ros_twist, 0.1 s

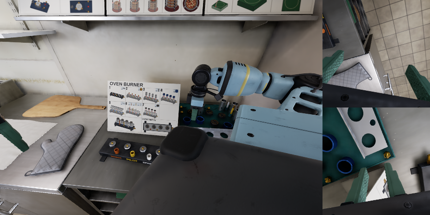R 244 -533 161, -1 0 -100, -34 94 0, 30. L 431 31 341, 0 0 -100, 0 100 0, 110. Base. Head -55 36. Camera 119 -72 538, 46 -66 -59, -82 -57 0

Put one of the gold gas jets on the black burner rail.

right_twist: {linear: {x: 0.041, y: 0.090, z: -0.189}, angular: {x: -0.02, y: 0.02, z: 1.10}}
right_gripper: {position: 0.030}
left_twist: {linear: {x: 0.000, y: 0.000, z: 0.000}, angular: {x: 0.00, y: 0.00, z: 0.00}}
left_gripper: {position: 0.110}
cmd_vel: {linear: {x: 0.000, y: 0.000}, angular: {z: 0.00}}
head: {pan: 0.00, tilt: 0.00}
